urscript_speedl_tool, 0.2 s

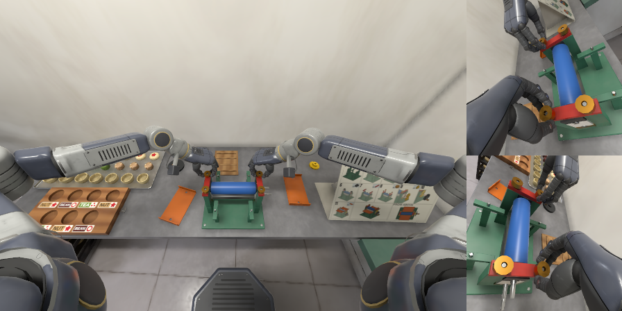R 105 508 354, 0 100 0, -92 0 40, 19, tips 14 31 124, 24 64 126, 6 64 125, -10 42 56, -22 42 51. L -104 508 356, 0 100 1, -96 0 -29, 18, tips 15 -31 124, 24 -64 126, 6 -63 126, -10 -42 56, -22 -42 51. Base. Head 0 48. Camera 1527, 0 75 67, 100 0 0

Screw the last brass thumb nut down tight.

speedl(in_tool([-0.001, 0.002, 0.004, 0.03, 0.02, 1.16]), a=5) # right
rq_move(245) # right
set_thumb([0.000, 0.000, 0.000]) # right
set_index([0.000, 0.000, 0.000]) # right
set_middle([0.000, 0.000, 0.000]) # right
set_ring([0.000, 0.000, 0.000]) # right
set_little([0.000, 0.000, 0.000]) # right
speedl(in_tool([-0.001, -0.001, 0.000, 0.02, -0.03, 1.15]), a=5) # left
rq_move(246) # left
set_thumb([0.000, 0.000, 0.000]) # left
set_index([0.000, 0.000, 0.000]) # left
set_middle([0.000, 0.000, 0.000]) # left
set_ring([0.000, 0.000, 0.000]) # left
set_little([0.000, 0.000, 0.000]) # left
set_base([0.000, 0.000, 0.00])
set_head([0.00, 0.00])
